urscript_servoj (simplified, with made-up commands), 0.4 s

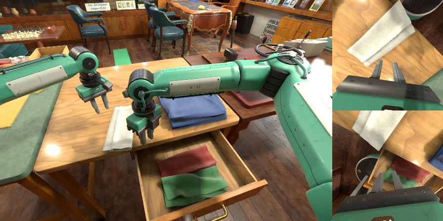R joints 95 20 -93 108 -81 86 42, 473 9 878, -8 2 -100, 72 -69 -7, 26. L joints 93 36 -90 90 92 -91 -89, 646 186 890, 0 0 -100, -61 79 0, 31. Torso joints 512. Base. Head -8 42. Camera 139 -11 1309, 73 -10 -67, -14 -99 0
right: servoj([1.6594, 0.3413, -1.6270, 1.8823, -1.4218, 1.4990, 0.7281])
right: rq_move(195)
left: servoj([1.6262, 0.6313, -1.5769, 1.5624, 1.6116, -1.5965, -1.5537])
left: rq_move(184)
set_torso([0.512])
set_base([0.000, 0.000, 0.0000])
set_head([-0.1405, 0.7345])

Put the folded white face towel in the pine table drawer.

right: servoj([1.6871, 0.2216, -1.6212, 1.7555, -1.4108, 1.4992, 0.9913])
left: servoj([1.6407, 0.5519, -1.5933, 1.4245, 1.6233, -1.5876, -1.8727])
set_torso([0.509])
set_base([0.000, 0.000, -0.0002])
